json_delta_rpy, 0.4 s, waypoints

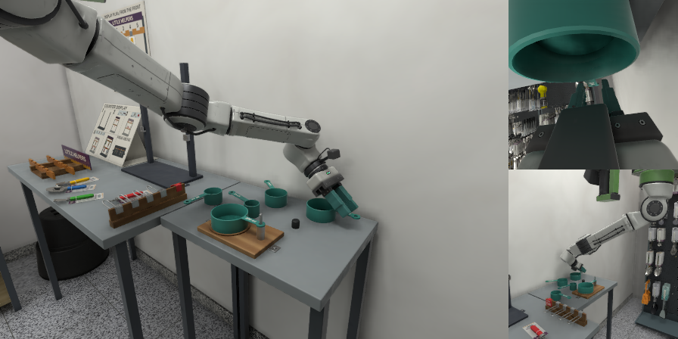R 963 -13 52, 21 -75 -63, 96 26 0, 32. Base. Camera 415 -465 388, 47 83 -32, 87 -50 -1

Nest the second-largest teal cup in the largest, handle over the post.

{"arm": {"position": {"x": 0.3, "y": 0.1, "z": -0.1}, "rotation": {"roll": 0.2, "pitch": 0.1, "yaw": -0.3}, "grip": 0.00}, "base": {"forward": 0.2, "left": -0.1, "turn_left": 0.0}}
